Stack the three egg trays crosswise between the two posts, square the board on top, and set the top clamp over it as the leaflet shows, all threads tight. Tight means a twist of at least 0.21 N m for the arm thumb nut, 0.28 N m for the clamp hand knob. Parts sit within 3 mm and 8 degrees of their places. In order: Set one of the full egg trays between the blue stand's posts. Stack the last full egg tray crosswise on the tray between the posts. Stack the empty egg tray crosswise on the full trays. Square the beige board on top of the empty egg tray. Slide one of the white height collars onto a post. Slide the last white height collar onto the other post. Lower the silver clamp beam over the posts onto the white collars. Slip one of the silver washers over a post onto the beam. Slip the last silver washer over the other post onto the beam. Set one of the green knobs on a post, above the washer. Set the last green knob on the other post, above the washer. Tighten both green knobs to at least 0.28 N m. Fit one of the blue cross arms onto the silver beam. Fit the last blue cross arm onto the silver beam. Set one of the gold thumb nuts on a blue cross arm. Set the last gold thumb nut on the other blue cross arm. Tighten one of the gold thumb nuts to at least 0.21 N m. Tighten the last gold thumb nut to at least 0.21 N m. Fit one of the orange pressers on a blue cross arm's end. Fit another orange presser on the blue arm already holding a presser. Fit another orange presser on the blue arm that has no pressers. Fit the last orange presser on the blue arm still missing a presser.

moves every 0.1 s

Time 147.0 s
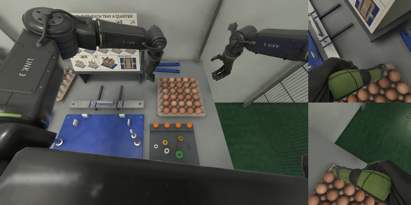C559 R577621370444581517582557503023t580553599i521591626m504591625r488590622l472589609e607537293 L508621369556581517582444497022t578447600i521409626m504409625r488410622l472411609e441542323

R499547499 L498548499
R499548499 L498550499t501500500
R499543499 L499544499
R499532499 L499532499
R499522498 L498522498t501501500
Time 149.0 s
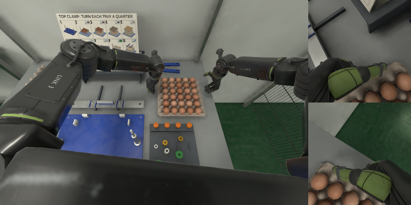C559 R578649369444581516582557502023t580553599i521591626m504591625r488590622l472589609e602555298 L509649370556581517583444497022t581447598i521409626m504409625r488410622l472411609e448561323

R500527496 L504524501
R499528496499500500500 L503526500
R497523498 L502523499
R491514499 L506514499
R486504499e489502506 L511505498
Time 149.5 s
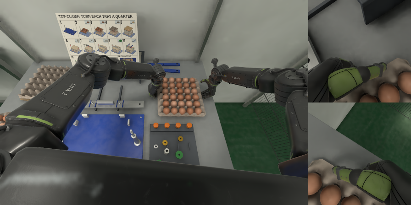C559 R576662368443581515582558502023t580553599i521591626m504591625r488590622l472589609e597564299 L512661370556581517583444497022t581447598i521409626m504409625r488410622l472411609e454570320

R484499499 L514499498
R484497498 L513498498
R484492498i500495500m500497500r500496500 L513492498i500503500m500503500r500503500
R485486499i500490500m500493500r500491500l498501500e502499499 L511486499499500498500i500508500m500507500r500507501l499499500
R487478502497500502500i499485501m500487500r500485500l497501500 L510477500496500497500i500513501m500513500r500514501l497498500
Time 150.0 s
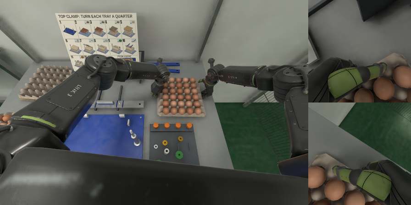C559 R573661367445582515583556501029t580553599i521597624m504596625r487596621l472591608e596562299 L515660370554583516584446498028t581447598i521403624m504403625r487403621l472409608e458570319

R488472503493500502500i499484501m500483499r500483500l496502500 L509470500493501497500i500518501m500517499r500517501l496498500
R488471504492500503500t502497499l496501500 L509470500491501497500i500518501l496498499
R486474503491500503500t507487499l497499500 L510474500491500496500i499518501l498500500
R486482502494499503500t507486499l502499500 L512483498t500500499i499517500l502501501
R486491501t506486499i500488501l504498501 L511490497t505510499l504502501
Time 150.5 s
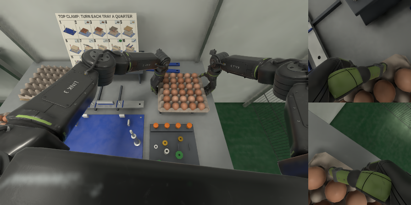C559 R573651368444583505583556494032t586543598i521592625m504588625r487591621l468592608e594559301 L515650371555583506583445505023t582447598i521409625m504409625r487408622l468408608e459566320

Rt505486499l504495502 Lt507514499
Rt500500501l501493503 L510493496499500497500t506514500i499515501
Rt496509502l500488504 Lt506515499i499513501l501500500
Rl501486504 Lt504510499i499510502
R486493499l501487504 L510492495t497492500i499509501
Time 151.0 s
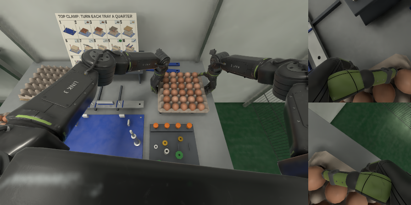C559 R573651368444582504582557495036t590536598i521590625m504585625r487590621l470591609e594560301 L514650371555583506583445505041t590467597i521411626m504410625r487408622l472410608e459566320

R485490497l500488503 L509489493t493482501i499508501
R482485495500502502500r501490500l499492503 L506484491t491481501i499507499
R478478492500503502500 L502477489500501497500t495488500i500504499
R475472489 L497471486t497494500i500501499
R471466484499503501500 L493465482499501498500t500501501i501504499
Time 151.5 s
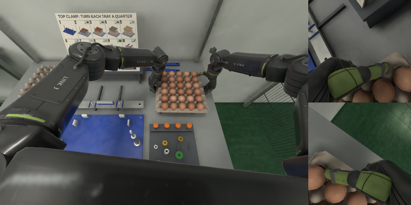C559 R569645364443582504582557495033t589539598i521590625m504584625r487589621l469590609e598554299 L511644368555583505583444503026t585450597i521408625m504409625r487407622l472409608e450560322

R469461480499504501500 L490460479498501498500t503509501i501506500l497501501
R468457478 L488456479499502498500t505515500i501508500e473471501
R467455477500503502500 L486454478499502498500t505515500i500510501
R467454477500504501500 L486454478t502506501i499511502l498503501
R467454477499504501500 L486454477499501498500t496491501i499509502l498505502
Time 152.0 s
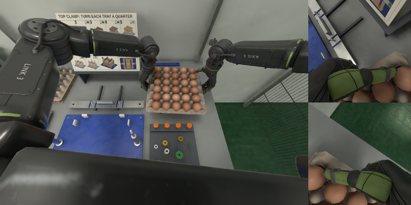C559 R557626353443582506582557492033t589539598i521589625m504584625r487589621l469590609e604539295 L500625358555583503583445501040t591465597i522408625m504410625r487408622l470409608e433545322

R467454477e496474498 L485454478499502498500t494485501i498508502l498506502
R467455477499503502500e494473498 L485454478499502498500t495486499i498509502l498506502
R468456477499504502500 L486455478499502498500i498510502r501512500l497503501
R470459478499504501500 L488458479t501500499i499511501l496500500
R473464482 L491463483499501498500t503508500i500508500l495498499e483481489
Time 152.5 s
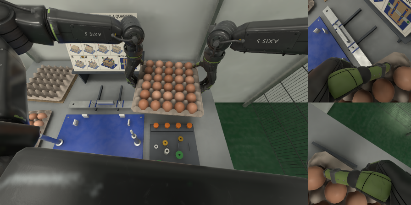C559 R546605341444582507582557488033t589539598i521590625m504584625r487589621l469590609e604526292 L489604348555584500584445498028t587452597i520408627m504411625r487408622l469410609e417534316

R477470486500503502500 L494469485t505514499i501503499l495497499
R481477490 L498477488499500498500t505515500i502500499l495496498
R485483493 L502483492t498499501i502500498l497494498
R490489496 L504488495t494488502i501502499l499496498
Lt494485501i500506500l502497499
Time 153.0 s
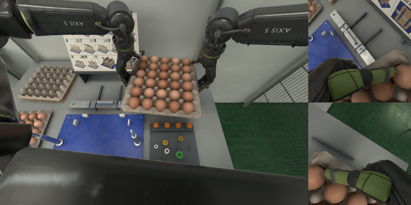C559 R540596337443582508581557488032t589539598i521589625m504584625r487588621l469589609e603522291 L484595344556583499583444497036t589460598i522406624m504412625r488407622l465404606e412529312

Lt495487499i499510501
Lt498494499i498512502
Lt501501499i497510502
Lt503507499i497509502 B497505501
Lt504512500i497510502 B491512503
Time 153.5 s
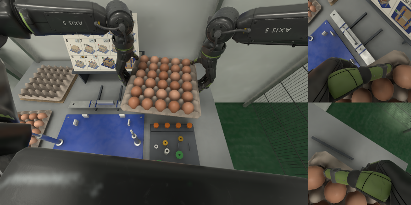C559 R540597336443582507581558487032t589539598i521589625m504583625r487588621l469589609e603522290 L484595344556583499583444497031t589456596i521407625m504413625r488408622l467403606e410529311

Lt505515499i498512502 B484521505
Lt498497501i499514501 B478530506
Lt494488502i500515500 B473538508
Lt493485502i501511500 B468543510
R490494500 Lt494488500i502509499 B465547511
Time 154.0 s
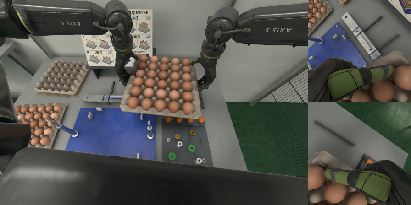C559 R539596336443582508581557488032t589540598i521589625m504583625r487588621l469589609e603521290 L483595343556583499583444497031t589457597i520409626m504414625r488410622l467403606e410529311

Lt498494500i502509500 B462552511
Lt501500500i501510500 B461553511
Lt502506500i500511500 B460554512
Lt504512499i499512501 B462552512
Lt506515498i498513501 B464549512
